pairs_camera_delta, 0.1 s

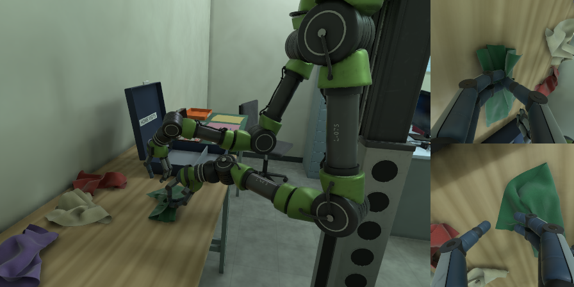R -231 132 1077, -5 96 28, 89 17 -41, 39, tips 0 -29 145, 12 27 147, -12 27 147. L -149 197 926, -59 71 38, -78 -62 -6, 0, tips 0 6 145, 12 -5 146, -12 -3 147. Base. Camera 1356, 5 -95 -31

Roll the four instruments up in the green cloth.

R: position x=-2 y=+10 z=-11 rotation rx=+0.4 ry=+6.9 rz=+1.9 grip=-1 thumb thumb_x=+0 thumb_y=+1 thumb_z=+0 index index_x=+0 index_y=+0 index_z=+0 middle middle_x=+0 middle_y=+0 middle_z=+0 | L: position x=+0 y=+0 z=+0 thumb thumb_x=+0 thumb_y=-22 thumb_z=-12 index index_x=+0 index_y=+16 index_z=-8 middle middle_x=+0 middle_y=+18 middle_z=-9 | base forward=+0 left=+0 turn_left=+0.0
